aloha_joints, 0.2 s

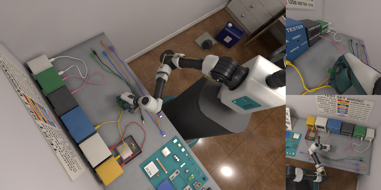R joints -16 44 115 -2 -96 133, 337 -520 59, 39 -15 -91, -35 -94 0, 2, tips 18 34 106, 18 58 108, 6 45 62, -10 42 56, -22 42 51. Torso joints 335. Base. Camera 591 -435 1118, -35 0 -94, -51 84 18
[-0.272, 0.772, 2.007, -0.034, -1.679, 2.326, 0.02, 0.018, 0.034, 0.106, 0.018, 0.058, 0.108, 0.006, 0.045, 0.062, -0.010, 0.042, 0.056, -0.022, 0.042, 0.051, 0.335, 0.000, 0.000, 0.000]

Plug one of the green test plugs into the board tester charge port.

[-0.210, 0.872, 1.854, 0.074, -1.550, 2.299, 0.00, 0.019, 0.044, 0.101, 0.020, 0.047, 0.102, 0.006, 0.044, 0.063, -0.010, 0.043, 0.055, -0.021, 0.041, 0.051, 0.334, 0.000, 0.000, 0.000]
